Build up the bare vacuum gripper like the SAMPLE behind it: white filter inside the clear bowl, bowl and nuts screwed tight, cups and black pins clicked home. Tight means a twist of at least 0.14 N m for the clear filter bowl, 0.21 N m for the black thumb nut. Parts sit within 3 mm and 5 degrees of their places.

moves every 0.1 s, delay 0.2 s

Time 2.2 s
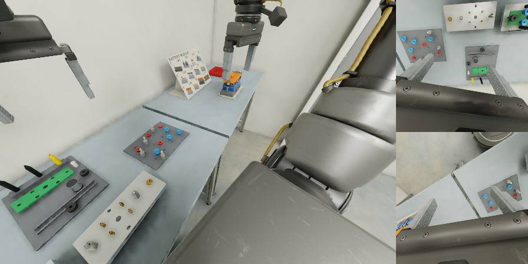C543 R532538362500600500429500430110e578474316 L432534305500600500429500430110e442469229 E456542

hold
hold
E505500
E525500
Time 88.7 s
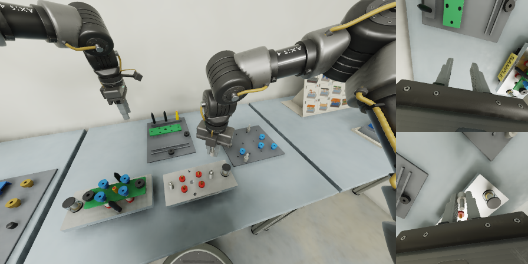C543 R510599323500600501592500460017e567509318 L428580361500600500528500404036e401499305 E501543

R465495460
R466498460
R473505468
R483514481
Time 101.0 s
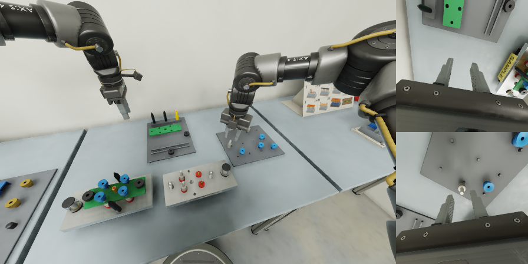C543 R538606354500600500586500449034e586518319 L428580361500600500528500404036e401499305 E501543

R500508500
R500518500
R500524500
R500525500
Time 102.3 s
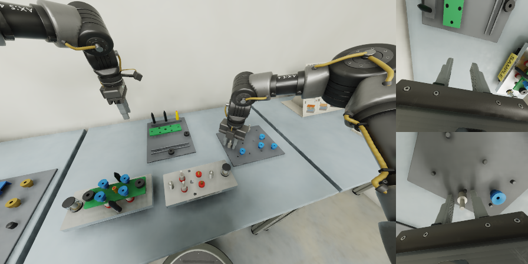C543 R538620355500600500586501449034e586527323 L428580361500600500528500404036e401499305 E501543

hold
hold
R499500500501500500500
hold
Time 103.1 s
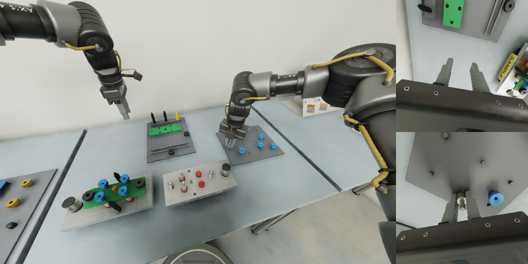C543 R538617355500600500586500449017e585525322 L428580361500600500528500404036e401499304 E501543

R488472480
R479476467
R472480458
R470483454
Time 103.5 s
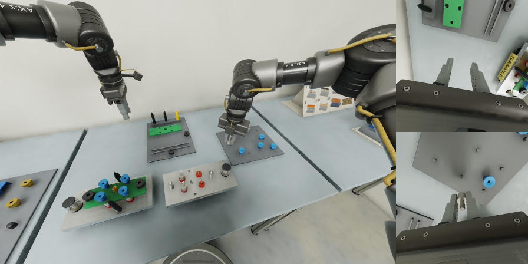C543 R533607347500600501586501449017e585518320 L428580361500600500528500404036e401499305 E501543

R469483452
R469484453
R469484454e475483495
R469484453e472482494
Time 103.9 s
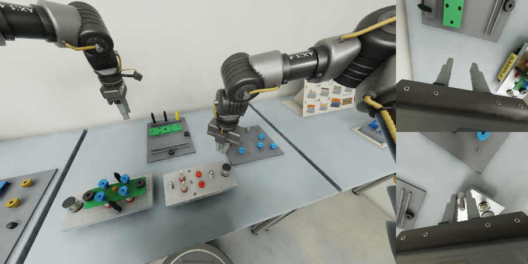C543 R518599325500600501586501449017e578512318 L428580361500600500528500404036e401499305 E501543

R469487453e470486494
R470495454e467492496
R476506463
R486518479499500500500
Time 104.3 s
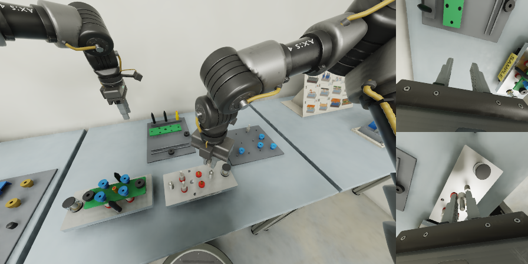C543 R506595306500600501586500449017e565506316 L428580361500600500528500404036e401499305 E501543

R495519492
R499511498
hold
hold
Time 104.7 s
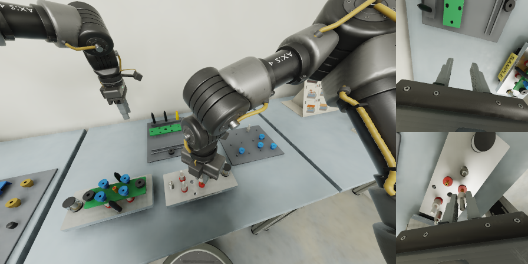C543 R504601302500600500586500449017e559510317 L428580361500600500528500404036e401499304 E501543

R500499500
R501501501
R501505501499500498500
R501507500498500498500
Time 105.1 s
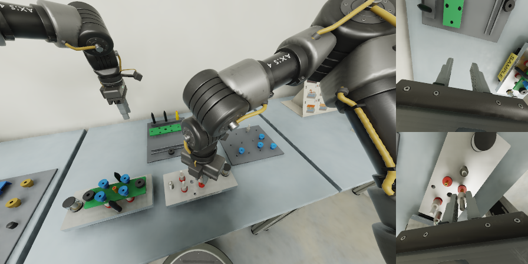C543 R504601303500600500586500449017e559510318 L428580361500600500528500404036e401499305 E501543

R500507500
R500508500
R501511500
R501510500
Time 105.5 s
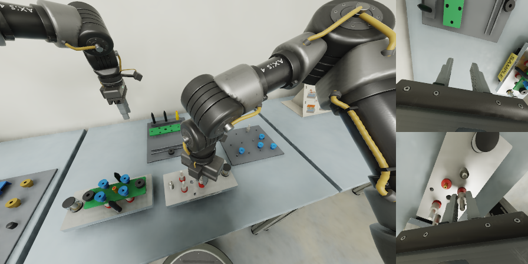C543 R504605303502600498586497449017e558513319 L428580361500600500528500404036e401499305 E501543

hold
hold
hold
R500500499500500500510
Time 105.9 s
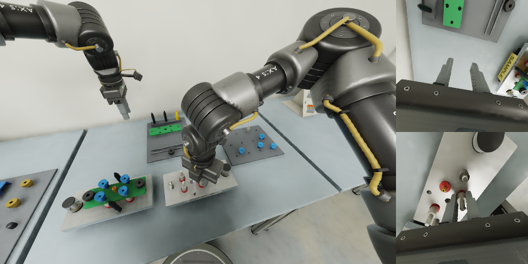C543 R504607303502600498586498449017e557515320 L428580361500600500528500404036e401499305 E501543

R500500499500500500507
hold
hold
R500492500
R500478500
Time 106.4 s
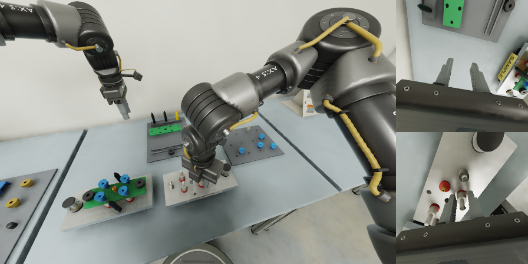C543 R504607302502600498586498449024e557515320 L428580361500600500528500404036e401499305 E501543

R503466504
R509461511
R518469522
R528486534e532485491
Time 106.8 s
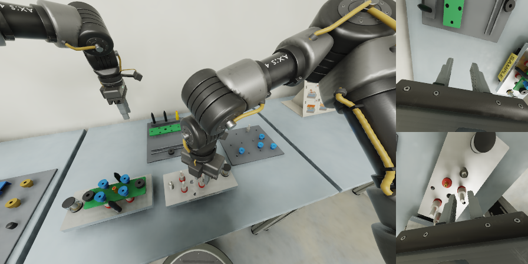C543 R506595305502600499586498449024e563506316 L428580361500600500528500404036e401499305 E501543

R534499542e533489492
R535504544e531498496
R535505544501500500510e529506500
R535506544e527508501
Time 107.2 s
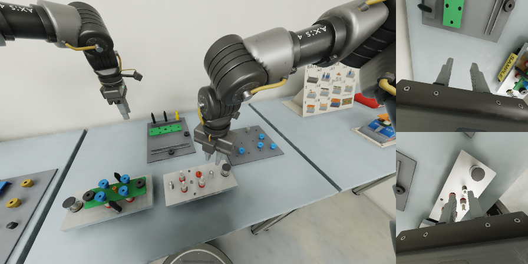C543 R516592318502600498586498449024e576503313 L428580361500600500528500404036e401499305 E501543

R535506544501500500500e523508501
R536506544e519508501
R536506544501500500500e516508501
R535506543e512509501
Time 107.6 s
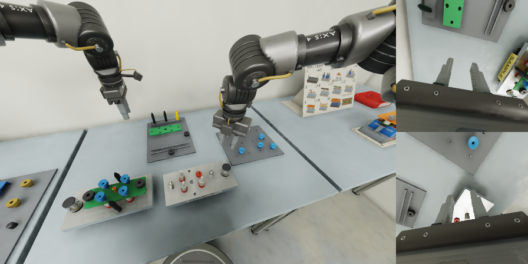C543 R531594337501600499586498449034e586506314 L428580361500600500528500404036e401499305 E501543

R535506543501500500500e507509503
R535506544e503509504
R535506545e498510506
R535506544501500500500e494512508
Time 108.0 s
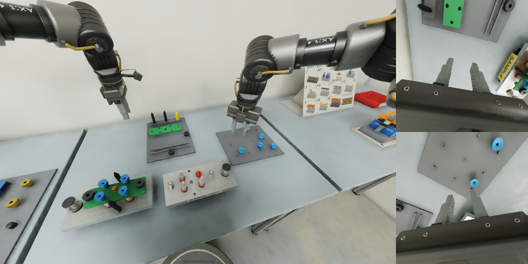C543 R548597358500600499586499449034e589510315 L428580361500600500528500404036e401499305 E501543

R534507543e489513509
R533509542
R526513535
R515520522e492524511
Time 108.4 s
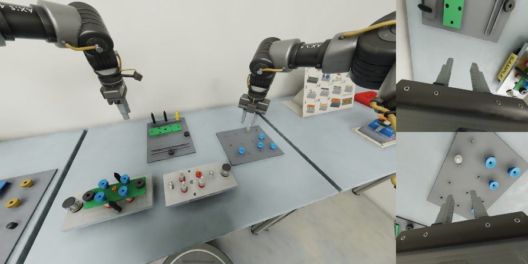C543 R561599374500600499586500449034e584516319 L428580361500600500528500404036e401499305 E501543

R506519509501500500500e501520508
R502510502
hold
hold
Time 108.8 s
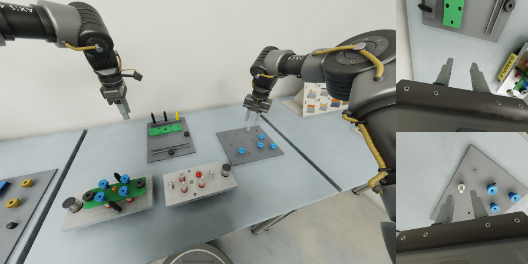C543 R568607382500600500586500449034e583524322 L428580361500600500528500404036e401499305 E501543

hold
hold
R499509501
R499518502
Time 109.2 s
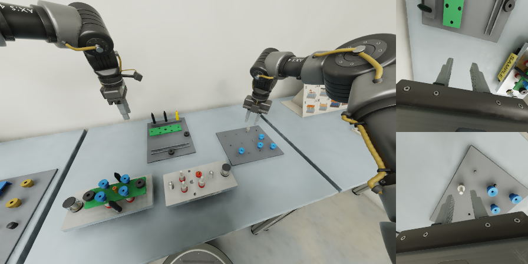C543 R568606382500600500586500449034e583524322 L428580361500600500528500404036e401499305 E501543

R499524501
R500524501
R500522500
R500516500
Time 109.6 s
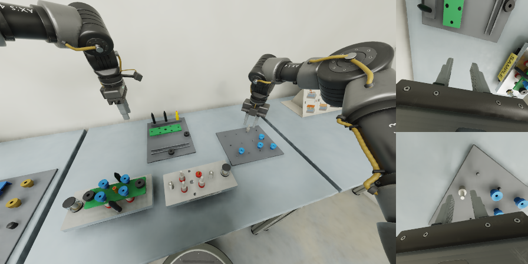C543 R567614383500600500586500449034e583529324 L428580361500600500528500404036e401499305 E501543

R500509499
hold
hold
hold
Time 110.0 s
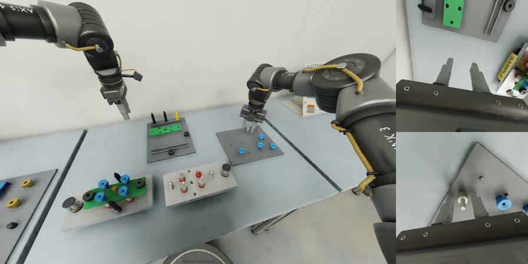C543 R567620383500600500586500449034e584532324 L428580361500600500528500404036e401499305 E501543

R500499500500500500466
hold
hold
hold
hold
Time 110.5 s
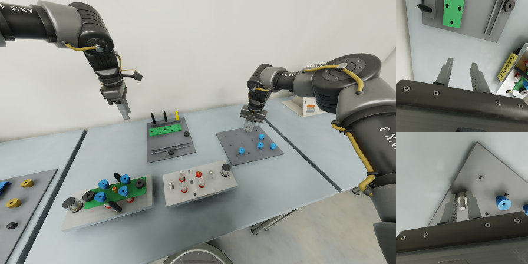C543 R567620383500600500586500449017e584532324 L428580361500600500528500404036e401499305 E501543

hold
R500497500
R500490500
R498482498
R494475493
